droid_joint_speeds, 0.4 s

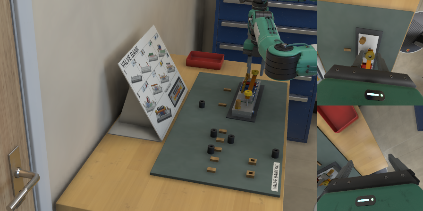R joints 92 15 -85 68 -90 96 -127, 704 -51 152, 0 0 -100, 0 -100 0, 110. L joints 86 45 -84 104 87 -93 164, 580 213 99, 1 1 -100, -97 -26 -1, 40. Torso joints 570. Base. Camera -92 1880 837, 50 -74 -46, -82 -57 2

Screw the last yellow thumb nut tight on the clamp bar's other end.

[0.00, 0.00, 0.00, 0.00, 0.00, 0.00, 0.00, 0.00, 0.00, 0.00, 0.00, 0.00, 0.01, 0.00, 0.02, 1.00, -0.001, 0.000, 0.000, 0.000]
